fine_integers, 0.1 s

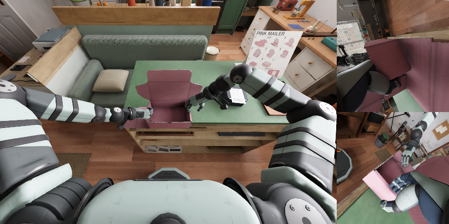R 457 -138 938, 1 -3 -100, -2 100 -3, 35, tips 13 14 104, 17 63 105, 3 62 105, -10 64 102. L 480 121 884, 74 -11 -66, 21 97 7, 0, tips 12 -32 104, 18 -43 105, 3 -42 105, -11 -43 100. Base. Head 0 57. Camera 121 0 1442, 54 0 -84, 0 -100 0
45689,-13837,93833,-278,31348,-511,3528,1292,1449,10398,1735,6278,10510,317,6197,10450,-1038,6403,10197,47973,12085,88419,2823,22759,-251,0,1220,-3234,10359,1812,-4288,10479,250,-4222,10522,-1055,-4308,10038,0,0,0,-17,9992

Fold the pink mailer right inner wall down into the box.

45653,-14136,92394,-225,31451,-795,3622,1283,1379,10429,1726,6200,10539,317,6497,10650,-1038,6394,10191,48095,12121,88154,2826,22799,-273,41,1629,-5610,9166,1655,-2969,9775,480,-3008,9870,-1040,-4279,10014,-2,1,2,-16,9984
